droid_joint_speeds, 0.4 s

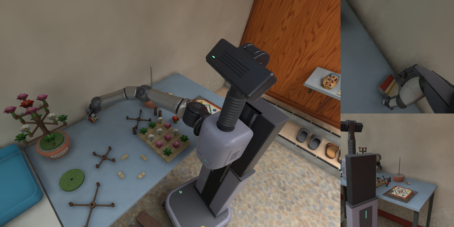R joints 101 63 36 42 -85 -40 56, 486 -650 24, 0 0 -100, 39 -92 0, 35, tips 13 6 105, 13 71 105, 5 36 62, -8 34 55. Torso joints 726. Base. Camera 488 280 867, -39 -61 -69, -87 50 5

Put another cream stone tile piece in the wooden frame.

[-0.02, -0.01, 0.00, -0.02, 0.03, 0.01, -0.01, 0.56, 0.000, 0.000, 0.000, 0.000, 0.000, 0.000, 0.000, 0.000, 0.000, 0.000, 0.000, 0.000, 0.000, 0.000, 0.000, 0.000]
